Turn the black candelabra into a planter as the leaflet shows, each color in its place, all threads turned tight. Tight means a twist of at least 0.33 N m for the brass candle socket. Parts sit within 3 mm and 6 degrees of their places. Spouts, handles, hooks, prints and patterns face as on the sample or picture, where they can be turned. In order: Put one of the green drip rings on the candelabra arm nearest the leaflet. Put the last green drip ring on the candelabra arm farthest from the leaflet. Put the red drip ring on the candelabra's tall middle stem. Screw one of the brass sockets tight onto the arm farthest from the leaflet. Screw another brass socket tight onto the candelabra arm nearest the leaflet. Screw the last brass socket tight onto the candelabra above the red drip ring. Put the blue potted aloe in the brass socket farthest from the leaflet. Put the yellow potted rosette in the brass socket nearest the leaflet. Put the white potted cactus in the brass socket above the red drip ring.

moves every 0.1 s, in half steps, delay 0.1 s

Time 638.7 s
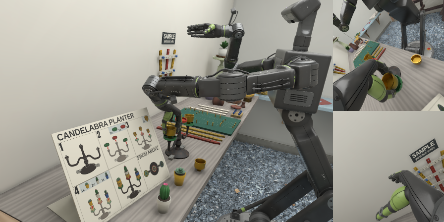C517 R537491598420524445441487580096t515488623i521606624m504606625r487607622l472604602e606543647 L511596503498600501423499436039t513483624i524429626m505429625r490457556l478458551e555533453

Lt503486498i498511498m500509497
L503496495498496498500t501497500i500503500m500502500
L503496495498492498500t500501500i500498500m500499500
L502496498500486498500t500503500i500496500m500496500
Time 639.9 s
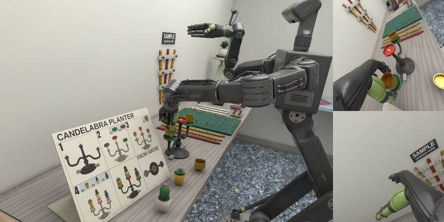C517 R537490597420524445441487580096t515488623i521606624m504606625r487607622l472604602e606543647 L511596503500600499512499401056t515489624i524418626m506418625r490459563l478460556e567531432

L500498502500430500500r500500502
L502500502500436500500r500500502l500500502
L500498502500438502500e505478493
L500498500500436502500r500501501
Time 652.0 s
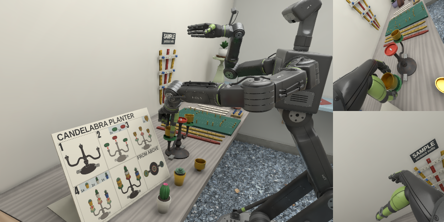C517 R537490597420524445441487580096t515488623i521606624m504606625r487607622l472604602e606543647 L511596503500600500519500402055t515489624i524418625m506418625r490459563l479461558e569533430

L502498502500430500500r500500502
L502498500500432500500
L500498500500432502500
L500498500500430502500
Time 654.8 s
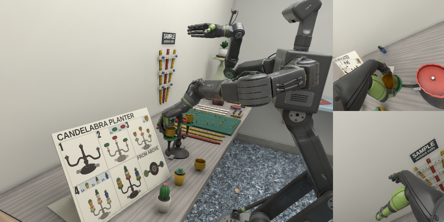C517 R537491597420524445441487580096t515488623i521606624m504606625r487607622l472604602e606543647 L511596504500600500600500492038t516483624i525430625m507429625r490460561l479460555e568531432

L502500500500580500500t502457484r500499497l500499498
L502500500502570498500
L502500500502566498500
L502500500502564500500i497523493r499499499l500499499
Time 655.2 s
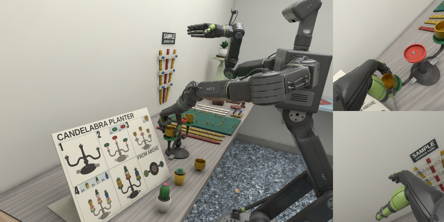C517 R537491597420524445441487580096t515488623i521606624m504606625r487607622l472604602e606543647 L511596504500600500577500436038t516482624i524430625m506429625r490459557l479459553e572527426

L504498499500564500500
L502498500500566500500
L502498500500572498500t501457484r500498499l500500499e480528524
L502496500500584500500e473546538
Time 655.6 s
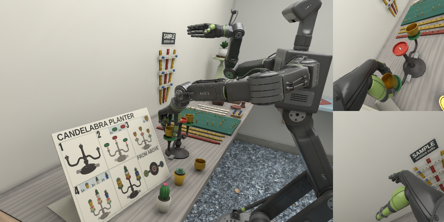C517 R537491597420524445441487580096t515488623i521606624m504606625r487607622l472604602e606543647 L511596504499600500540500408038t517482624i524430625m505429625r490458557l478458552e571528428

L504496499502596500500
L504496499502604498500
L502496500500610498500
L502496500500602500500
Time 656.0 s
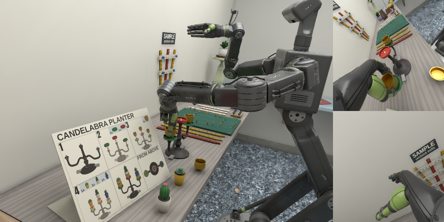C517 R537491597420524445441487580096t515488623i521606624m504606625r487607622l472604602e606543647 L511596504499600500474500403038t517482624i524429625m505429625r490457556l478459551e563536438

L504496499500586500500t499458484e455492584
L504494499500552500500
L502494500500522498500t495457484m501521492
hold
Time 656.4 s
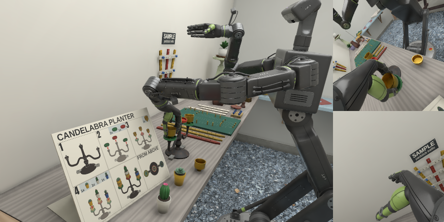C517 R537491598420524445441487580096t515488623i521606624m504606625r487607622l472604602e606543647 L511596504499600501425500434037t520482624i523429626m505430625r490457556l478459551e555536453

hold
L504496499498512500500t493457484i498524492
L504496499498520500500
L504496499500516500500
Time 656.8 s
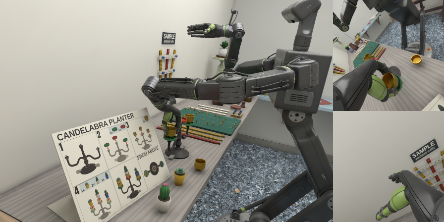C517 R537491597420524445441487580096t515488623i521606624m504606625r487607622l472604602e606543647 L511596504500600500422500438038t520482624i524429626m507430625r490457556l478459551e554536455

hold
Lt492457483
hold
Lt497468491i498518495m499516494
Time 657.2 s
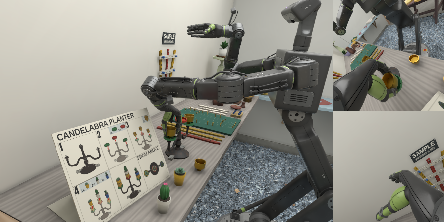C517 R537491597420524445441487580096t515488623i521606624m504606625r487607622l472604602e606543647 L511596504500600501419500442038t520483624i524429626m507430625r490457556l478459551e554536456

L504496497500500500500t497488498i499506499m500506498
L504496497500496500500t501501500i500499500m500499500
L503496495498490500500t500503500i500497500m501497500
L503496495498480500500t500505500i500495500m500495500
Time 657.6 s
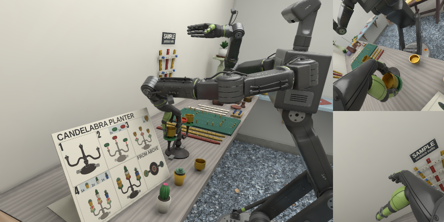C517 R537491598420524445441487580096t515488623i521606624m504606625r487607622l472604602e606543647 L511596504500600501420500440040t520484625i524428626m506429626r490457556l478459551e554536456

L504498497500458500500t498508499i500489499m500489499r500502503l501501504
L504498499500436500500t497505500i500491500m500489499r500501503l500501503e528498442
L502498500500422500500t496501500i500495500m500494500r500502507l501502506
L502498502500414502500m500499500r500501503l500501503
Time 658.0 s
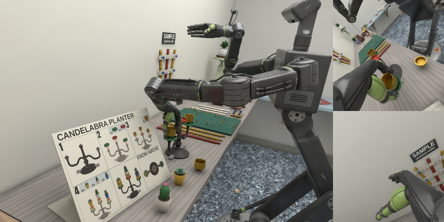C517 R537491597420524445441487580096t515488623i521606624m504606625r487607622l472604602e606543647 L512596503500600500441500419057t518491624i524418625m507418625r490458558l478460553e558536447

L502500502500412502500t498498500m500502500r500500502l500500503
L502498502500412500500t499494500i500505500m500505500r500501504l501500503e542482441
L500498502500420500500m500505500
L500496502500434502500t500495500i500505500m500505500r500501504
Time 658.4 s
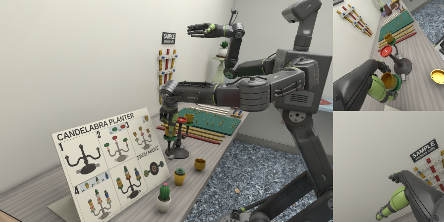C517 R537491597420524445441487580096t515488623i521606624m504606625r487607622l472604602e606543647 L512596503500600500501500400055t515488624i524419626m507418625r490459562l478460557e567534433

L502498502502460500500t500496500i500505500m500505500l500500501
L502498502t500496500i500506500m500505500
L502498502500498500500t500496500i500506500m500505500
Lt500500499i500501500m500501500
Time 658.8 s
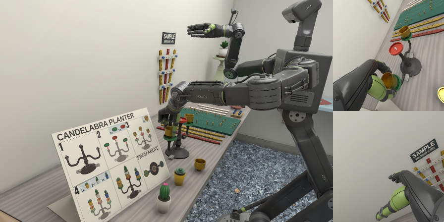C517 R537491597420524445441487580096t515488623i521606624m504606625r487607622l472604602e606543647 L511596503500600501532501405043t515483624i524425626m507424625r490460566l479461560e571532428

Lt501484497i499508498m499507498r500500498l500500499
L502498500500506500500t503467491i498515496m499514495r500500497l500500497
L504498499500534500500t504457484i497522493m499520492l501500497
L502496500500564500500r500500497
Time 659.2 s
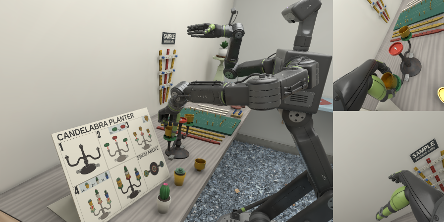C517 R537491597420524445441487580096t515488623i521606624m504606625r487607622l472604602e606543647 L511596503500600500530500405039t515481624i524427625m506426625r490460565l478461559e571532428

L504496501500578500500t502459484i498524493m500522492r500500497l501499498
L507496503500578500500t497460485l501500498
L511496502500562500500t492460484m501519493r500500497l500500498e464504547
L506496501500494500500t489460484i498525493l500500498e504502497
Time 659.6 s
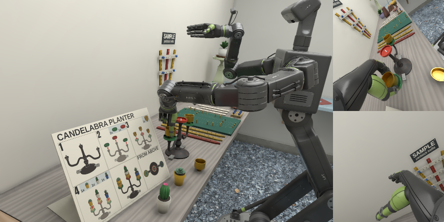C517 R537491597420524445441487580096t515488623i521606624m504606625r487607622l472604602e606543647 L510596503499600500482500402036t527479624i523426625m504429624r490460561l479460555e564535436

L506496499t487459484m501516494r500499497l500500498e513502483
Lt487458483i498524493l500499498
Lt490459484m501519493r500499498l500499498
hold
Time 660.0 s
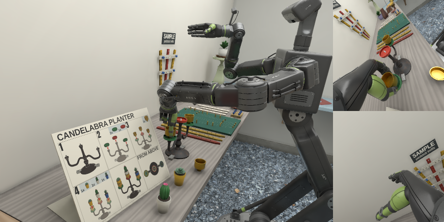C517 R538490597420524445441487580096t515488623i521606624m504606625r487607622l472604602e606543647 L511596503499600500486500401037t522479624i523426626m504428625r490459558l479460553e565535436

Lt491464487i499521494m502517493
Lt495484497i499509499m501507498
Lt500501500i500499500m500499500r500500501l500500501
Lt500502500i499497500m499497500
Lt499504500i500495500m499495500
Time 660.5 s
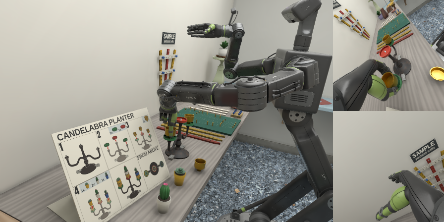C517 R537491597420524445441487580096t515488623i521606624m504606625r487607622l472604602e606543647 L511596503499600500486500401039t523481624i523426626m505427625r490459557l478459552e565535436

Lt496511500i500489500m500488500r500500502l500500502
Lt494511500i500492500m501491500r500501504
Lt494506500i500497500m502495500l501502503
Lt496500500m502500500r500502503l501502503
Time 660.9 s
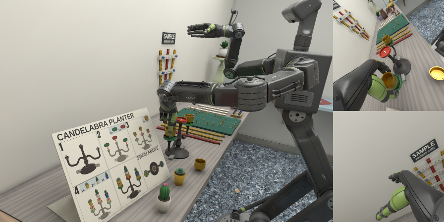C517 R537491597420524445441487580096t515488623i521606624m504606625r487607622l472604602e606543647 L511596503499600500484500401058t520490625i523416626m504417625r491460560l478459554e565535436

Lr500500502l501501503
Lt499498500r500500502l500501502
Ll500500502
Lr500500502l500500502
L502496500t500502500i501498500m500498500
L502482502
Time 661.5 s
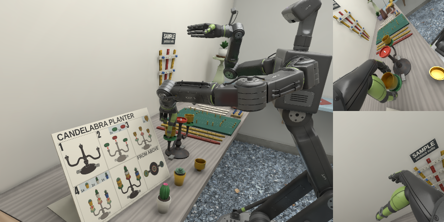C517 R537491597420524445441487580096t515488623i521606624m504606625r487607622l472604602e606543647 L511596503499600500484500401057t515490625i523417626m506417625r491461564l479461558e565535436

L504462501r499499501
L527456491
L557464479
L573480456
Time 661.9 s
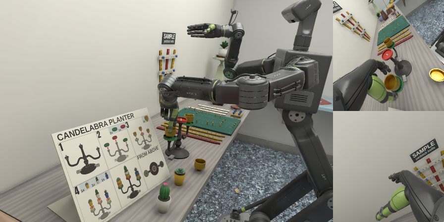C517 R537491597420524445441487580096t515488623i521606624m504606625r487607622l472604602e606543647 L513590502499600500484500401061t515491625i524415626m506415625r490460566l479461559e566533434

L576496437
L564510441500486500500
L551520460500470500500
L539524478500458498500
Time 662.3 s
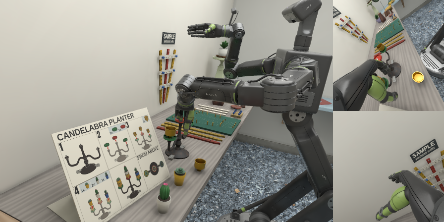C517 R538490597420524445441487580096t515488623i521606624m504606625r487607622l472604602e606543647 L527589491498600500488500401061t515491625i524415626m506415625r490460566l479461559e580530420

L528524489500450498500
L524524496498446500500
L520522498498446500500
L518520501500446500500
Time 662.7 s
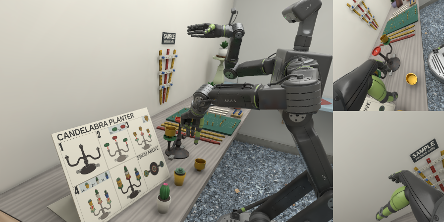C517 R537491597420524445441487580096t515488623i521606624m504606625r487607622l472604602e606543647 L534595488499600499523500403061t515491625i524415626m506415625r490460566l479461559e591528413

L516522501500446500500
L517522503498446500500
L515522503498444500500
L513520504500444502500
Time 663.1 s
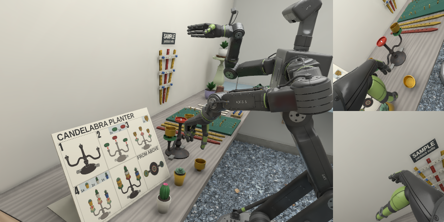C517 R537491597420524445441487580096t515488623i521606624m504606625r487607622l472604602e606543647 L537600488500600499559499419061t515491625i524415626m506415625r490460566l479461559e596527411

L513520506500444502500
L513520506500444502500
L511520506498444502500
L511522506498446502500e468522516
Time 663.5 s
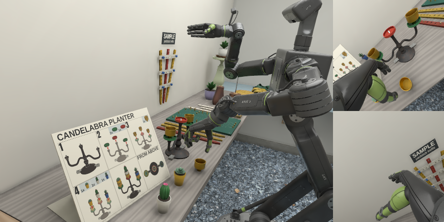C517 R537491597420524445441487580096t515488623i521606624m504606625r487607622l472604602e606543647 L541605489500600500586500449061t515491625i524415626m506415625r490460566l479461559e595529411

L512522508500446502500
L512522508500446502500
L516526509500448502500
L514522508500460502500
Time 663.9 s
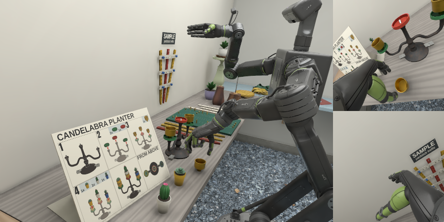C517 R537491597420524445441487580096t515488623i521606624m504606625r487607622l472604602e606543647 L543610490500600500599500487061t515491625i524415626m506415625r490460566l479461559e588535416

L511516506498472500500
L507508503498484500500
hold
L502498500500498500500
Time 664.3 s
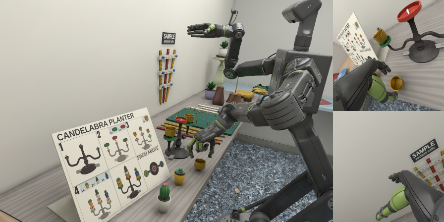C517 R537491597420524445441487580096t515488623i521606624m504606625r487607622l472604602e606543647 L545614492500600500600500509061t515491625i524415626m506415625r490460566l479461559e583542421

hold
L502500502
L504510501
L504524501
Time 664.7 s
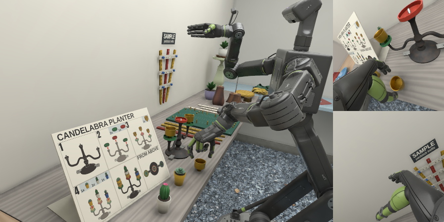C517 R537491597420524445441487580096t515488623i521606624m504606625r487607622l472604602e606543647 L545614492500600500599500510061t515491625i524415626m506415625r490460566l479461559e583542421

L505532503
L505536503
L502532502
L502524500
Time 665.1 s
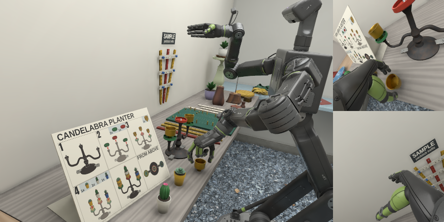C517 R537491597420524445441487580096t515488623i521606624m504606625r487607622l472604602e606543647 L545621492500600500599500510061t515491625i524415626m506415625r490460566l479461559e582545422

L502512500
hold
hold
Lt500497500i500502500m500504500
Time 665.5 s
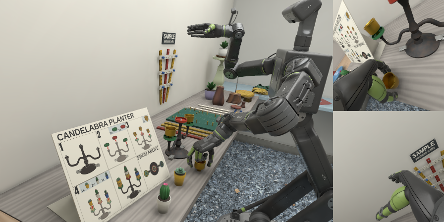C517 R537491597420524445441487580096t515488623i521606624m504606625r487607622l472604602e606543647 L545624492500600500599500510061t515491625i524415626m506415625r490460566l479461559e582547423

Lt500495500i500504500m500505500
Lm500505500
Lt500496500i500504500m500505500
Lt500496500i500505500m500505500
Lt500496500i500505500m500505500
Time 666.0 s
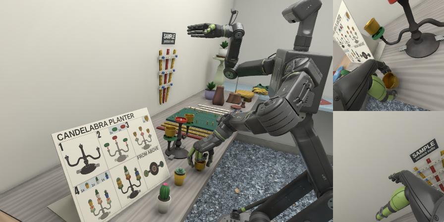C517 R537491597420524445441487580096t515488623i521606624m504606625r487607622l472604602e606543647 L545624492500600500599500510052t515487625i524419626m506420625r490460566l479461559e582547423

Lt500496500i500506500m500505500
Lt499496500i500507500m500505500
Lt499496500i500503500m500505500
Lt500501500m500505500
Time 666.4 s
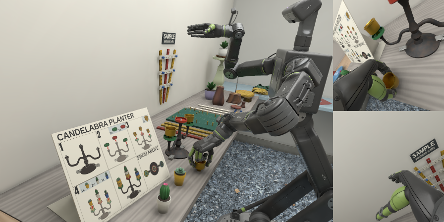C517 R537491597420524445441487580096t515488623i521606624m504606625r487607622l472604602e606543647 L545624492500600500599500510042t515483625i524425626m506426626r490460566l479461559e582547423

Lt501492499i499506499m500503499
Lt502482497i498511498m500507498r500500497l500500498
Lt502479496i499511498m500507497l501500497
Lt501479495i499512497m500508497
